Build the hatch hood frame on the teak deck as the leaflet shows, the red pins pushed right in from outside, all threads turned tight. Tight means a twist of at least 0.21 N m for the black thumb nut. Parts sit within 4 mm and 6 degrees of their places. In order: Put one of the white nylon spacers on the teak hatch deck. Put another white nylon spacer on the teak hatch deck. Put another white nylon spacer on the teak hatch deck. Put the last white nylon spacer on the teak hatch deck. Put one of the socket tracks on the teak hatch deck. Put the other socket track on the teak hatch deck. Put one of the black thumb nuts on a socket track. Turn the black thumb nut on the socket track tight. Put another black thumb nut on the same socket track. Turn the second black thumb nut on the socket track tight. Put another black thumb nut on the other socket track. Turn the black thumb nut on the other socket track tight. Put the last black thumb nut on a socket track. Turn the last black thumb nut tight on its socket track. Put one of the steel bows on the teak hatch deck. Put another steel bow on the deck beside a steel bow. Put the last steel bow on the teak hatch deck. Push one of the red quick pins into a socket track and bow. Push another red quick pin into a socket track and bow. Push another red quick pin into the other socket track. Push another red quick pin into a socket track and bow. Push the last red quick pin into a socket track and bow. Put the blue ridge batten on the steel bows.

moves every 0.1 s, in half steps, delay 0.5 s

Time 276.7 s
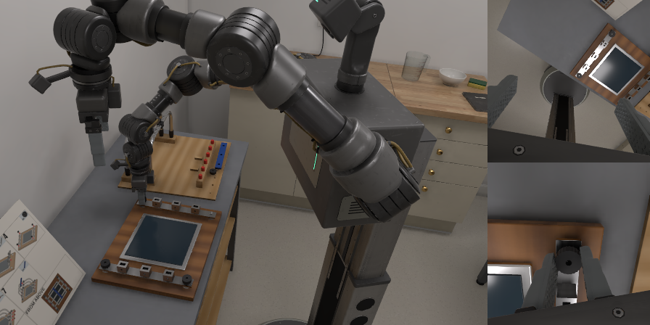C536 R429755537500600500509500600026e465649571 L443619420500600500478500598110e508564419

R500500500500612500500
R500500500500610500500e509516505
R500500500500610500500
R500500500500610500500
R500502500500612500500
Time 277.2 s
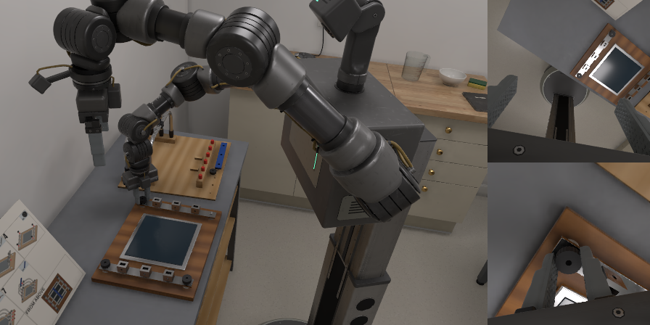C536 R429755537500600500590500543026e468655572 L443619420500600500478500598110e508564419

R500502500500612500500
R500502500500612500500
R502502501500596500500e506512502
R502502501500572500500
R502502501500552500500
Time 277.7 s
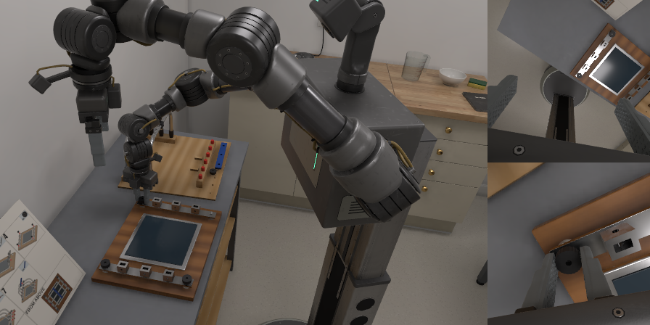C536 R429755537500600500584500445026e471660573 L443619420500600500478500598110e508564419

R500500500500540500500
R500500500500532500500
R500500500500528500500
R500500500500522500500
hold
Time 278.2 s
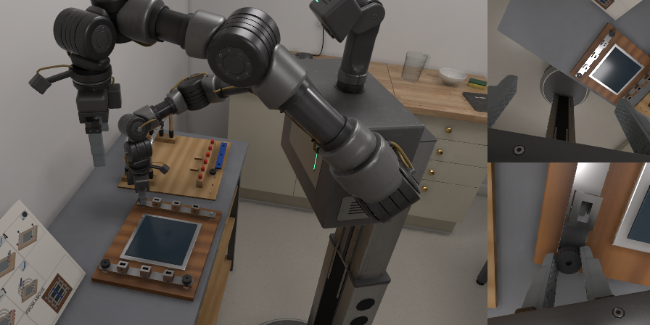C536 R429755537500600500522500402027e472664573 L443619420500600500478500598110e508564419

hold
R500500500500502500510
hold
hold
hold
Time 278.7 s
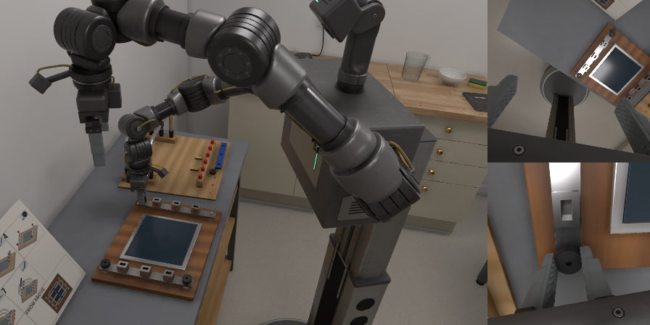C536 R429755537500600500501500400027e472665573 L443619420500600500478500598110e508564419

R501498498
R503482500e495484506
R503464503500494500500e492464516
R513458513500476500500e493454528
R525460523500458500500e498448540
R538470536500440500500e509450552
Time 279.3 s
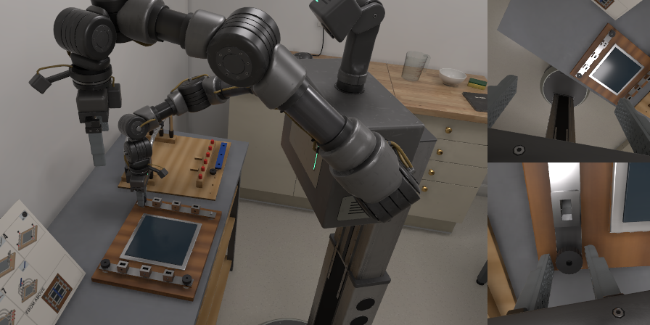C536 R429755537500600500501500400037e472665573 L443619420500600500478500598110e508564419

R547480544500424500500e521462559 Le496504505
R550490549500414500500e528474560
R552494551500410500500
R552496551500410497500
R553498549501410498500
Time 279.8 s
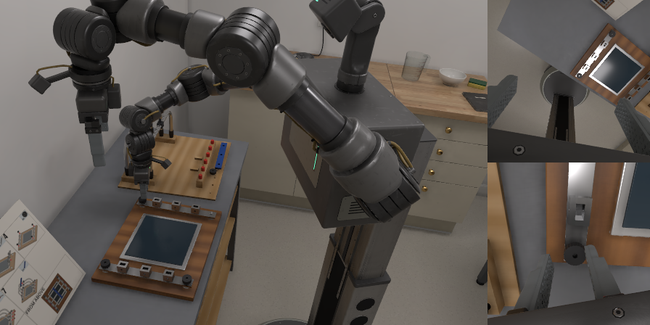C536 R432747540500600500517500401037e472656579 L443619420500600500478500598110e508564419

R553500549500408500500
R552500551500410500500
R553500552500410500500
R552502551500410500500
R552502551500408500500
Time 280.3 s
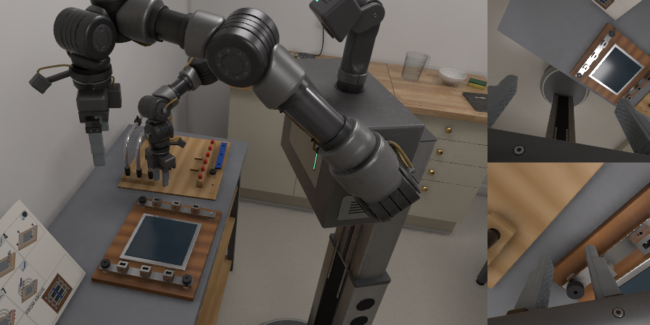C536 R445744552500600500581500442037e479648595 L443619421500600500478500598110e508565419

R552502551500408500500
R551502548500410500500
R554504550501408498500
R552504551501408498500
R550506549500410500500
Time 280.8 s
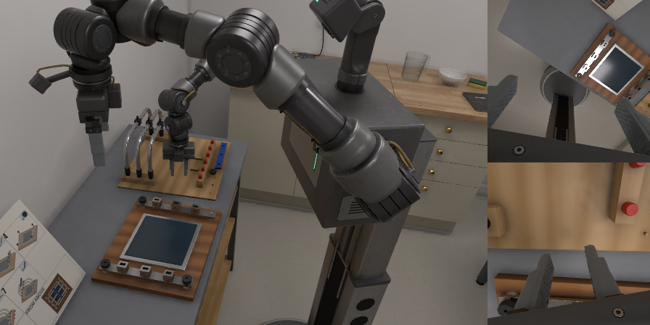C536 R460744566499600500598501522037e491644608 L443619420500600500478500598110e508565419

R552510551500410500500
R550510549500414500500
R545514543500424500500
R537518533500436500500
R525522523500456500500
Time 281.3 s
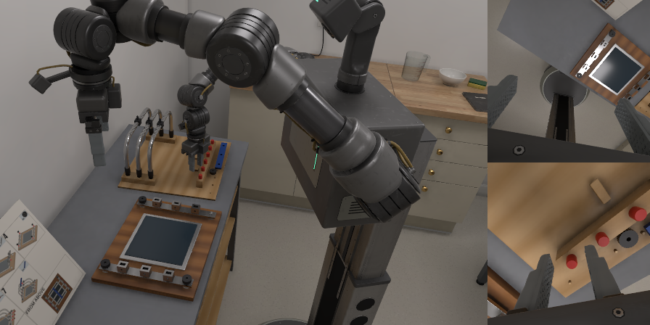C536 R473745579500600500548500588037e504640618 L443619420500600500478500598110e508565419

R513522513500474500500
R505514507500488500500
hold
R501500498
hold
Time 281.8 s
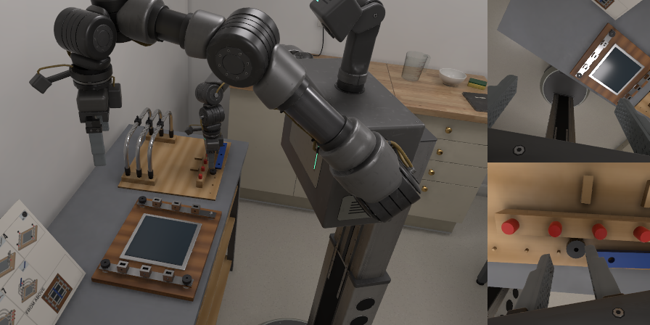C536 R486749591500600500477500597037e516636624 L443619421500600500478500598110e508565419

hold
hold
R500502500500500500495
R500506500
R500510500
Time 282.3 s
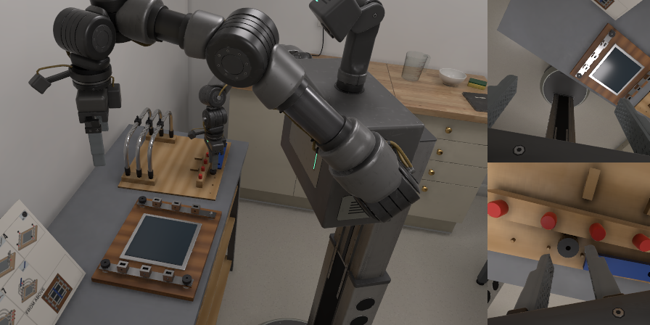C536 R488752593500600500465500594037e516637624 L443619420500600500478500598110e508565419

R500510500
R500510500
R501510498
R501510498
R500510500
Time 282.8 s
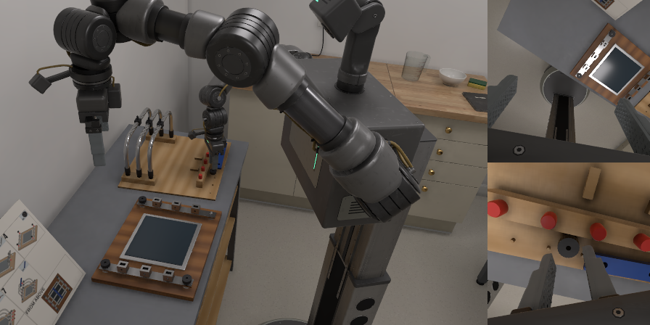C536 R488753593500600500465500594032e516638624 L443619420500600500478500598110e508565419

R500510500
R500510500
R500510500
R500510500e489504494
R501510498e489504494
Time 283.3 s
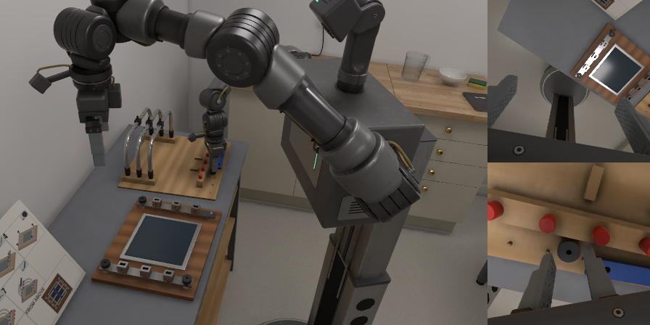C536 R488756593500600500465500594032e515639623 L443619420500600500478500598110e508565419

R498510499e491504495
R500508500
hold
hold
hold
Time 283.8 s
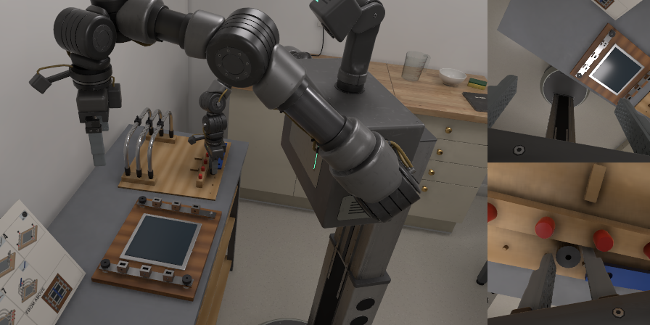C536 R488759593500600500465500594032e513640622 L443619421500600500478500598110e507564419

R501500498500500500469
hold
R500500500
hold
hold
hold
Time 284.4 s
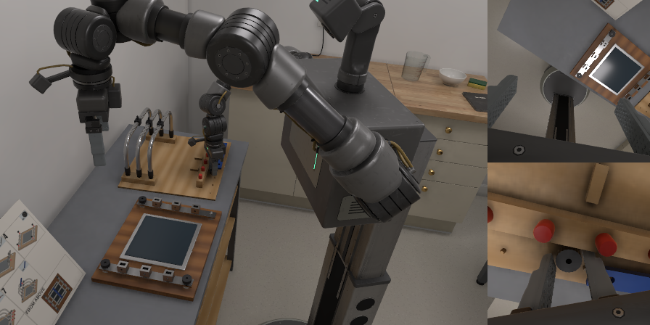C536 R488760593500600500465500594032e512641622 L443619420500600500478500598110e508565419

R500490500
R500472500
R500458490500492500500
R500452474500476500500
R503456456500456500500
R504466436500436500500
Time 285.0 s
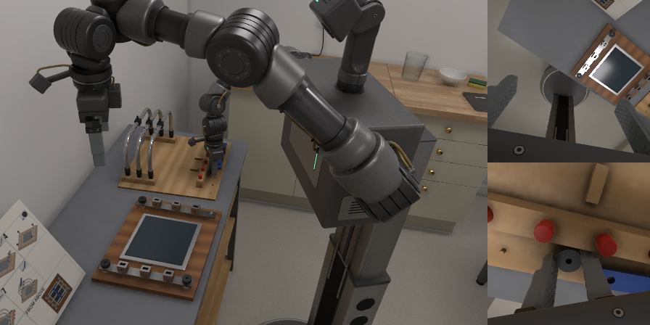C536 R488760593500600500465500594027e512641622 L443619420500600500478500598110e508565419

R505476421500422497500
R505484416500416497500
R503490414500414500500
R505492413500412500500e435524456
R506494414500414500500e428522449
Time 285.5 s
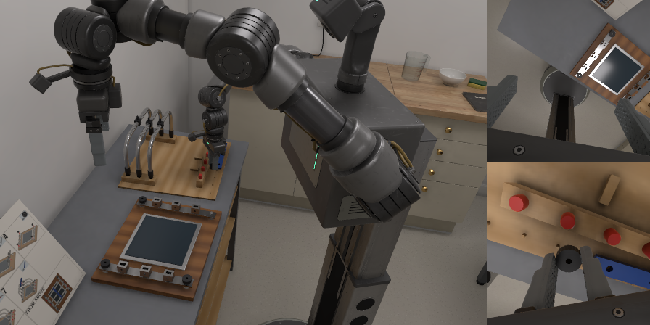C536 R488750588499600500450500586027e515637624 L443619421500600500478500598110e508565419

R506494414500414500500
R506496411500412500500
R505498413500412500500
R505500416501414498500
R505500416501416498500
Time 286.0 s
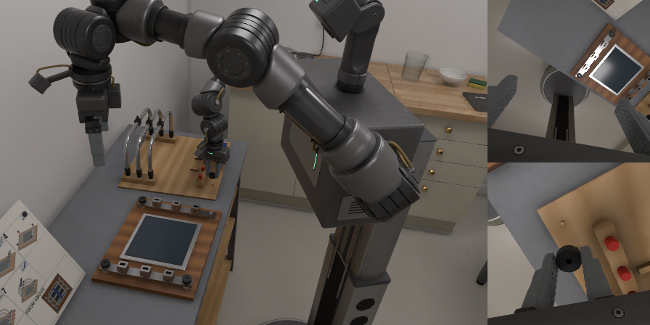C536 R489746564500600500402500519027e497643613 L443619421500600500478500598110e508564419

R504502423500424500500
R504508436500436500500
R505514453500452500500e472518446
R504520470500470500500e484514463
R501518486498484499500
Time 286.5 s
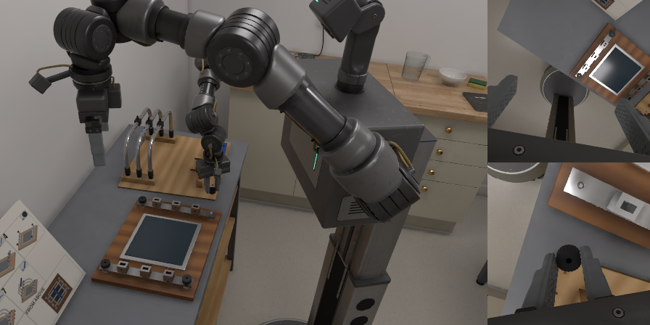C536 R490745543500600500415500448026e482650598 L443619420500600500478500598110e508564419

hold
hold
hold
hold
R501502498
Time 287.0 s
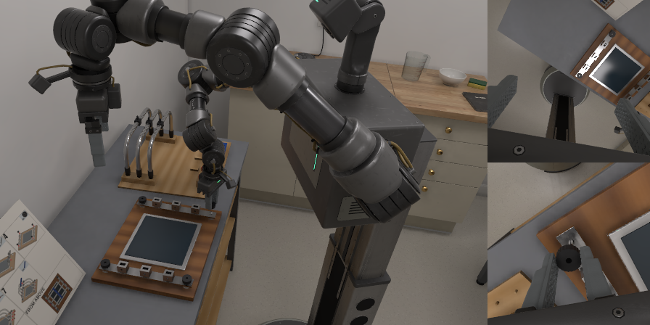C536 R491748527500600501453501411026e472655580 L443619420500600500478500598110e508564419

R500506500500500503500
R500508500
R502510501
R500510500
R500510500
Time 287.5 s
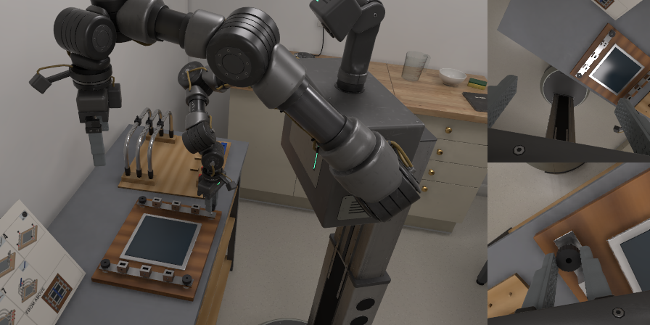C536 R491749527501600500456500410026e472656580 L443619420500600500478500598110e508564419

R500508500
R500508500
R500508500
R500504500
R500500500
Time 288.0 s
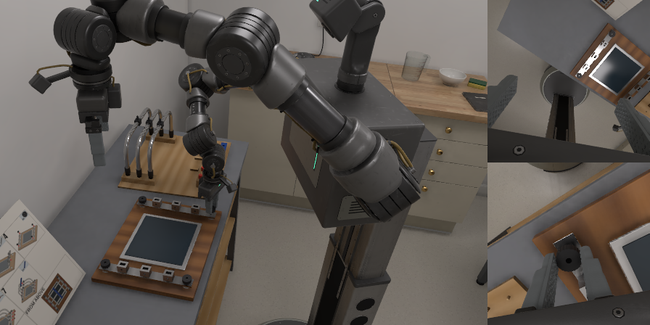C536 R491751527499600500456500410026e473658580 L443619420500600500478500598110e508564419

hold
hold
hold
hold
hold
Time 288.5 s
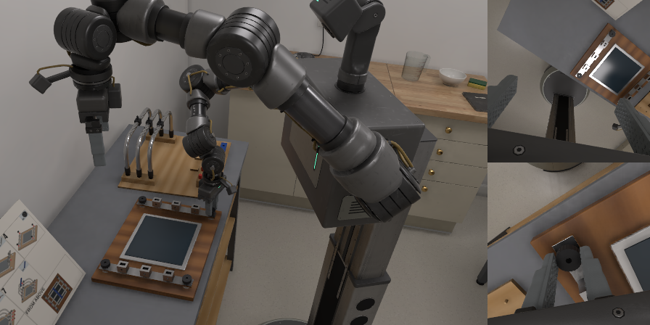C536 R491753527499600500456500410026e474659580 L443619420500600500478500598110e508564419

R500500500500546500500
R500500500500594500500
R500500500500614500500
R500500500500612500500
R500500500498614499500
R500500500498616499500e505502507
R501500498500614500500
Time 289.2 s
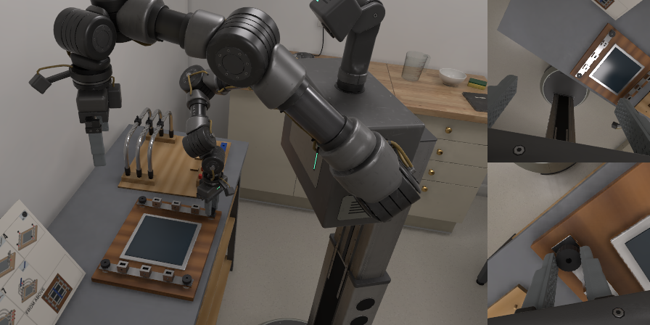C536 R491753527500600500436500423026e474659580 L443619420500600500478500598110e508564419

R501500498500614500500
R501500498500614500500
R501500498500614500500e503502503
R501500498500616500500
R501500498500614500500
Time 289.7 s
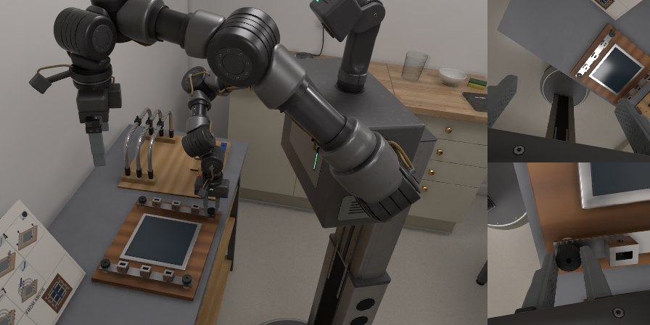C536 R491753527500600500402500517026e475661582 L443619420500600500478500598110e508564419

R501502498500614500500
R501502498500616500500
R501502498500614500500e503506503
R501502498500614500500
R501502498500614500500e500502500
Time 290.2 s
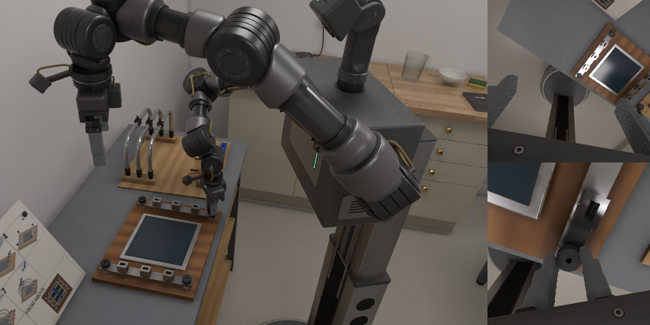C536 R491753527500600500477500597026e477663582 L443619420500600500478500598110e508564419

R501502498500616500500e491490495
R501502498500614500500
R501502498500614500500e497498497
R501502498500614500500
R501502498500614500500
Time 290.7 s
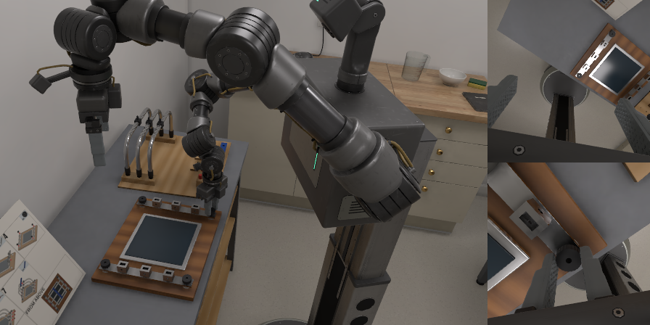C536 R491753527500600500574500567026e478664583 L443619420500600500478500598110e508564419

R501502498500614500500
R501502498500614500500e495496496
R500502500500614500500e489486491
R500502500500606500500
R500502500500568500500
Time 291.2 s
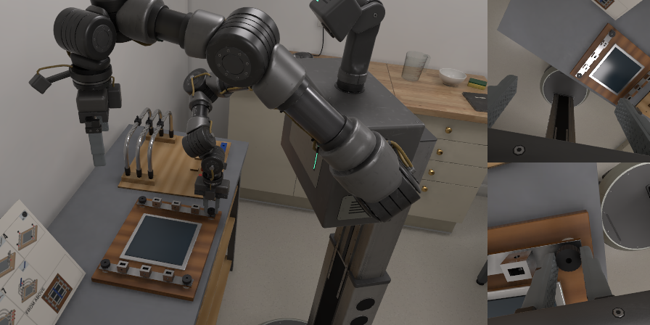C536 R491753527500600500598500479026e477663582 L443619420500600500478500598110e508564419

R500502500500526500500
hold
hold
R500502500500500500511
hold
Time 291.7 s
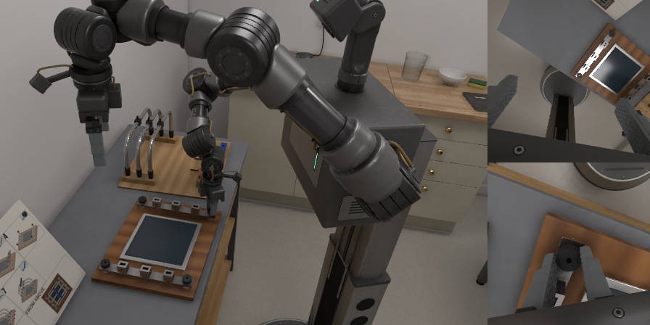C536 R491753527500600500533500406026e476662582 L443619420500600500478500598110e508564419

hold
hold
R500498500500490500500
R501500498500450500500
R501502498500408500500e495494496
R500502500500388500500
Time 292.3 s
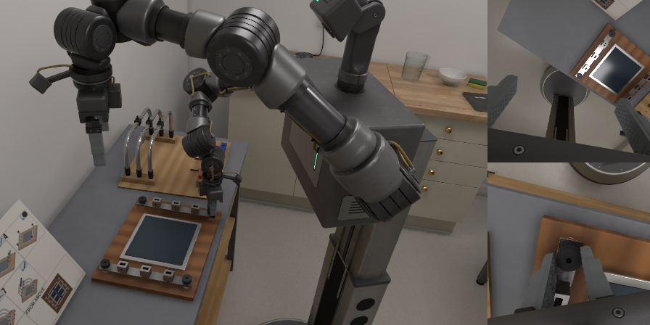C536 R491753527500600500530500405037e476663582 L443619420500600500478500598110e508564419

R500502500500384500500
R502502501500382500500
R500502500500382500500e494494498
R500502500500382500500
R500502500500384500500
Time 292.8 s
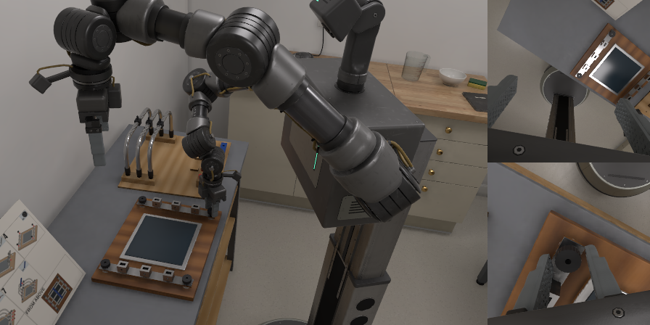C536 R491754527500600500569500428037e476662582 L443619420500600500478500598110e508564419

R500502500500384500500e496492499
R500500500500382500500
R501500498500382500500
R501500498500384500500
R500498500500384500500e491490495
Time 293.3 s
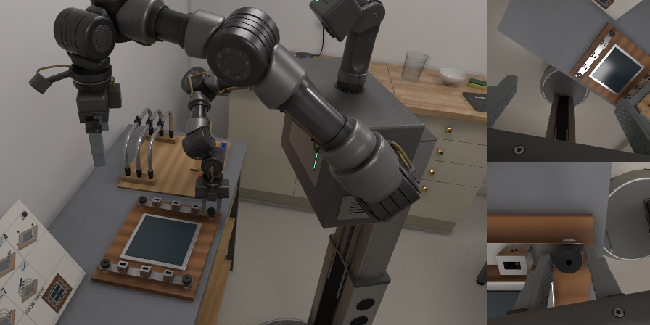C536 R491754527500600500596500527037e475661581 L443619420500600500478500598110e508564419

R500498500500382500500
R500500500500382500500
R500500500500382500500
R500500500500382500500e494490492
R500500500500384500500
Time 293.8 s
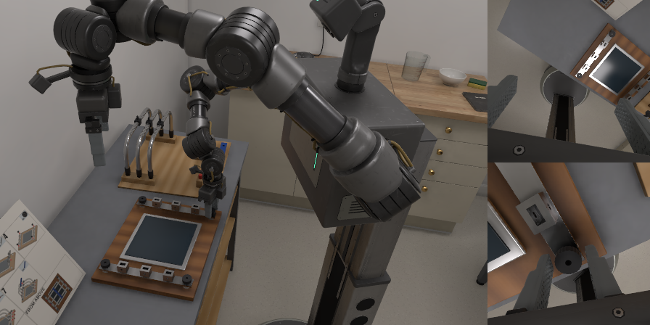C536 R491755527500600500531500595037e474660580 L443619420500600500478500598110e507564419

R500500500500384500500
R500500500500382500500
R500500500500382500500e492490494
R500500500500390500500
R500498500500432500500
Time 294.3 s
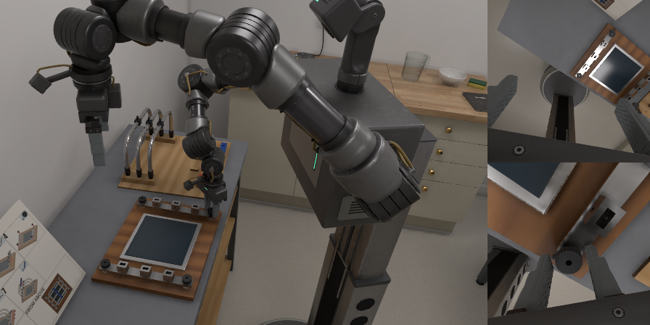C536 R491755527500600500430500572037e472657579 L443619420500600500478500598110e508564419

R501498498500476500500
hold
hold
R500500500500500500463
hold
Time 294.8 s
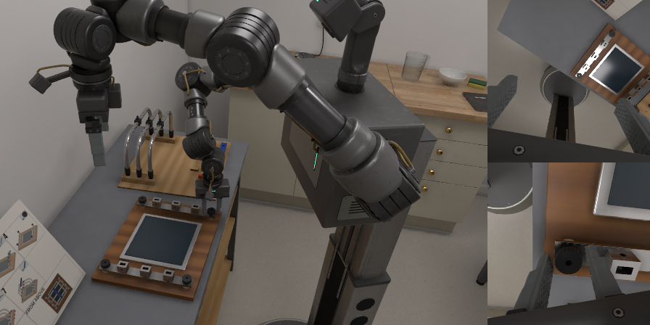C536 R491755527500600500405500467037e471655577 L443619420500600500478500598110e508564419

hold
hold
R500500500500508500500
R500500500500548500500
R500500500500592500500
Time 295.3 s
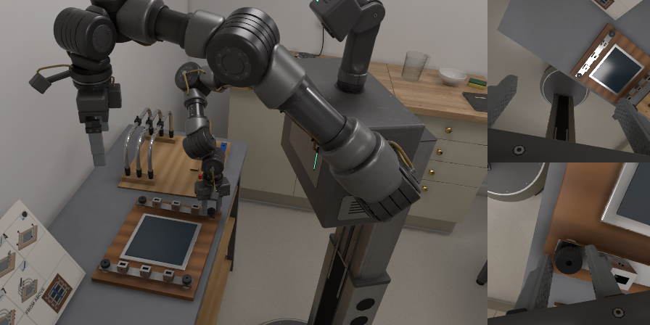C536 R491754527500600500407500463035e470655577 L443619420500600500478500598110e508564419

R500500500500614500500
R502500501498618499500e506504508
R502500501498618499500
R502500501500618500500
R502500501500618500500
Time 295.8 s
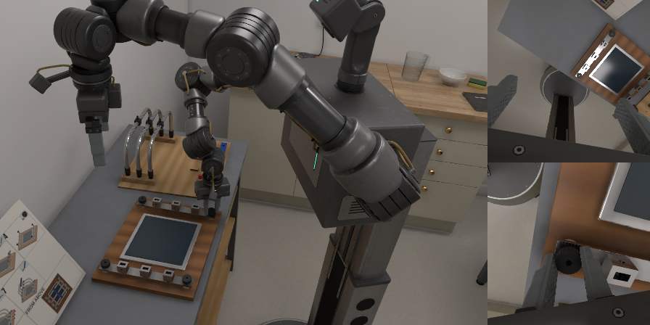C536 R491754527500600500403500477027e471656578 L443619420500600500478500598110e508564419

R502500501500618500500e505506504
R500500500500618500500
R500500500500618500500
R500500500500618500500e505506504
R500500500500618500500
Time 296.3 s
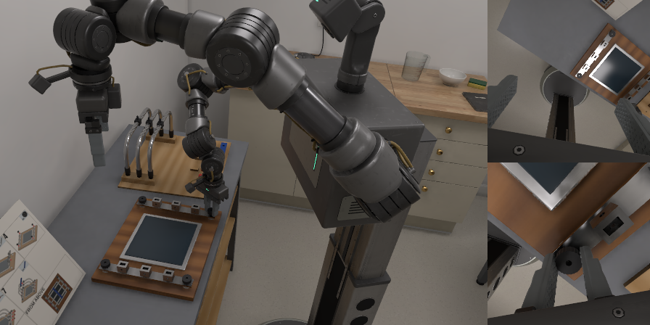C536 R491754527500600500442500581027e473658580 L443619420500600500478500598110e508564419

R501500498500618500500
R501500498500618500500e503506503
R500500500500618500500
R500500500500618500500
R500502500500616500500e503504503
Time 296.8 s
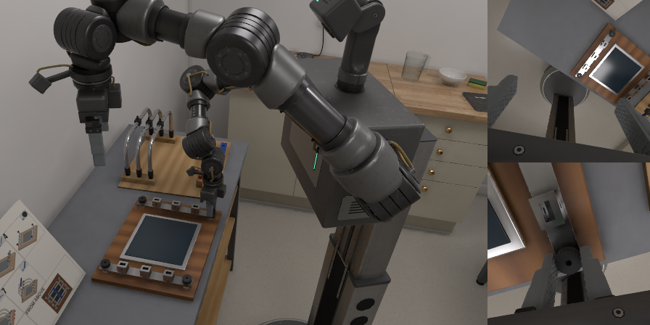C536 R491755527500600500545500589027e474660581 L443619420500600500478500598110e508564419

R500502500500618500500
R500502500500620500500
R500502500500618500500
R500502500500618500500e502504501
R500502500500610500500
